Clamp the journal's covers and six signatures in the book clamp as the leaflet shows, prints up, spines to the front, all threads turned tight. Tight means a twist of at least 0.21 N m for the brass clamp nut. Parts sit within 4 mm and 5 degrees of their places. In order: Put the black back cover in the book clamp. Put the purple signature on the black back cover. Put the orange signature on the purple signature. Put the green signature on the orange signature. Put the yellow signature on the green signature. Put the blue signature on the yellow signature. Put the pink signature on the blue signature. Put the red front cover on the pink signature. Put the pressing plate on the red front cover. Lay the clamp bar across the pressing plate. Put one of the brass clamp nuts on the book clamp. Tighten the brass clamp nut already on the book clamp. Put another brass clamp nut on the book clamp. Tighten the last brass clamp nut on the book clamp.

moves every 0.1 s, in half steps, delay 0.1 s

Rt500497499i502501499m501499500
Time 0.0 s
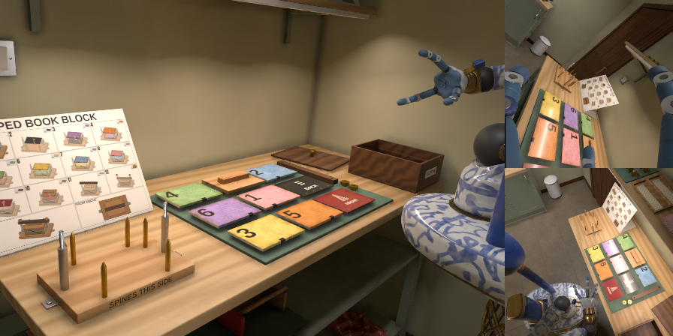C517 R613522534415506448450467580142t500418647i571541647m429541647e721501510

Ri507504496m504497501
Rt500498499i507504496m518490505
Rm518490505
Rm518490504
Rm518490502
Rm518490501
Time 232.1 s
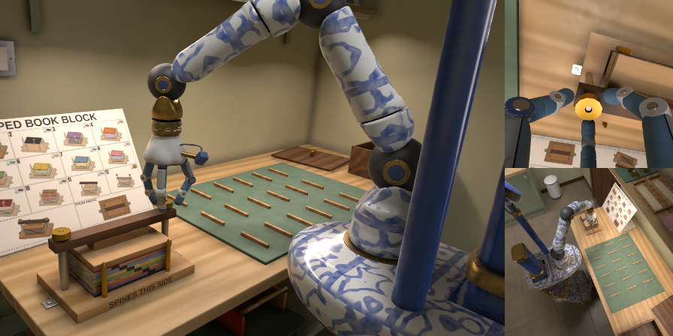C517 R460587467501600500426501433040t500471647i524514647m475513647e529482464

R500500500500386500500
R500500500500390500500
R501500499500388500500
R500500500500388500500
R500500500500388500500
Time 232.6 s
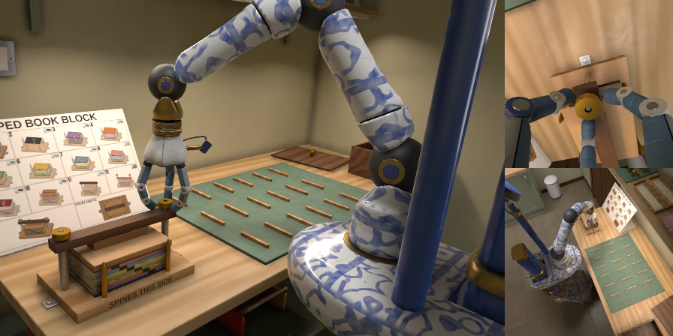C517 R460588467500600500521500402040t500471647i524514647m475513647e530484471

R500500500500388500500
R500498500500388500500
R500500500500388500500
R500500500500396500500
R500500500500436500500
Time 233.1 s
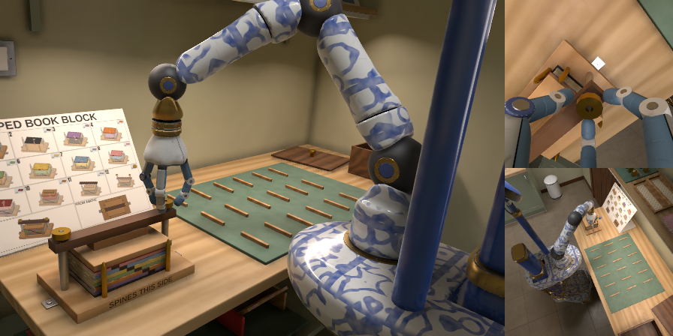C517 R460588467500600500594500467040t500471647i524514647m475513647e531487479

R500498500500476500500
hold
hold
Rt500503500i497498500m504499500
Rt500505500i495497500m506498500
Rt500505500m506497500
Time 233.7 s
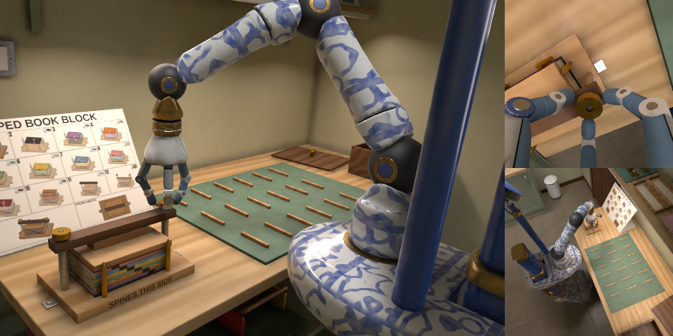C517 R460588467500600500597500477036t500474647i522513647m478513647e531487480

Rt500505500i495497500m506497500
Rt500505500i497499500m505497500
Rt500505500i499500499m501499499
Rt500503498i494497497m505497497
Rt500507496i488493494m512493494
R500500500500508500500t500509495i486492493m514492493
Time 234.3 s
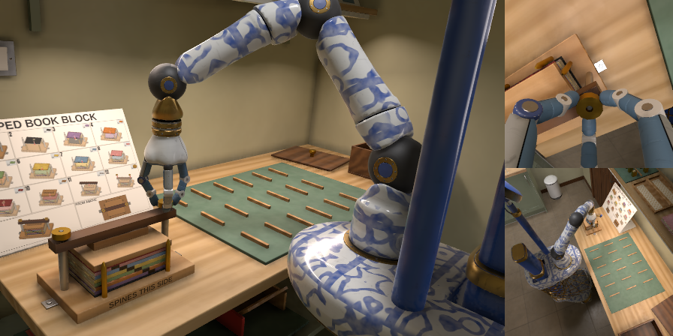C517 R460588467500600500597500477027t500478646i519511647m482511647e531487480

R500500500500546500500i487492494
R500500500500588500500t500508497i487493494m512493494
R500498500500608500500t500509497i486493494m513492494
R500498500500612500500t500510496i484492493m514491493
R500500500500612500500t500512495i483492492m516490492
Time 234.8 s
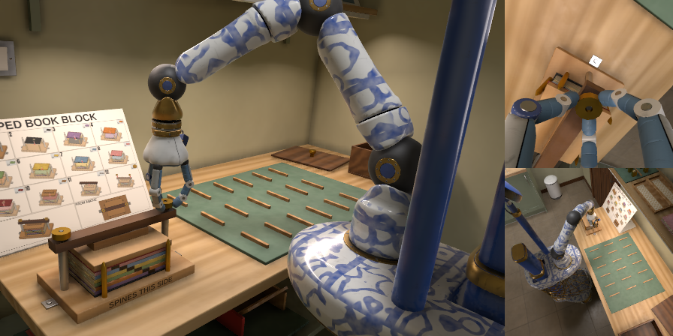C517 R460588467500600500556500417026t500479646i519510646m483510647e530485474

R501500499500612500500t500513494i482491491m517490491
R503500500500612500500
R503500500500612500500
R503500500500612500500
R501500499500612500500
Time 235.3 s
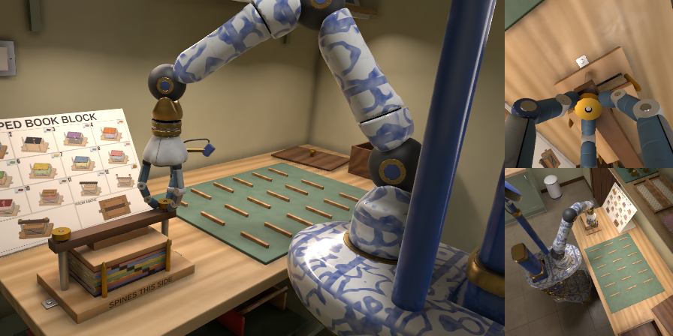C517 R460588467500600500457500410025t500479646i518510646m482510647e530483467

R501500499500612500500
R501500499500610500500
R503500500500612500500
R501500499500614500500
R501500499500612500500
